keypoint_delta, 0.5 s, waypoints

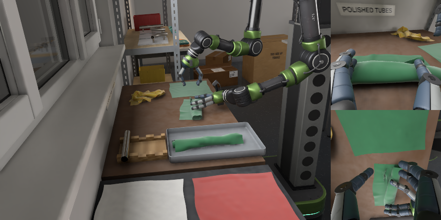R 104 482 1491, 0 100 0, 100 0 3, 56, tips 0 -37 145, 12 36 146, -12 36 147. L 112 530 1335, -96 20 18, 20 8 98, 126, tips 0 75 145, 12 -74 146, -12 -74 146. Base. Camera 1370, -3 39 92, 100 7 0

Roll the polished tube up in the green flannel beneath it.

R500500500495500500504500500t500499500i500500500m500500500 L477503505498500498501498497t500500501i500500500m500499500 B500500500
